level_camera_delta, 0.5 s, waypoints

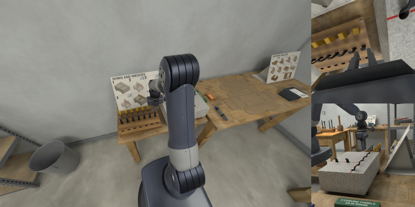R -5 610 507, -1 100 0, 96 1 27, 26. Base. Camera 699, 0 74 68, 100 0 0

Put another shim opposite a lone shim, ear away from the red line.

R500531500500501500500 B500500500
